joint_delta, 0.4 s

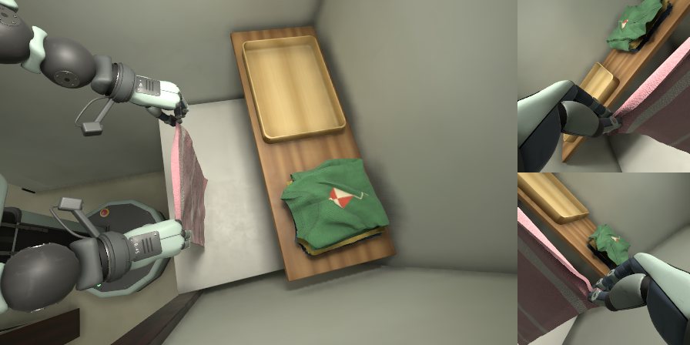R joints 160 15 35 115 25 -3 1, 521 -66 487, 14 17 -97, 98 13 17, 0, tips 13 30 105, 15 42 105, 2 39 106, -11 38 103. L joints 151 32 51 116 58 2 -10, 522 165 483, 16 1 -99, -99 -3 -16, 0, tips 17 -29 106, 14 -42 105, 4 -40 105, -11 -38 103. Torso joints 844. Base. Camera 617 -123 965, 13 31 -94, 99 -11 10

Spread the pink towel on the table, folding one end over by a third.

R501501496501503499493500t502523490i501487494m502493496r500500500 L500502497500504502499500t498476491i502512495m500504498r500500500 B500500500
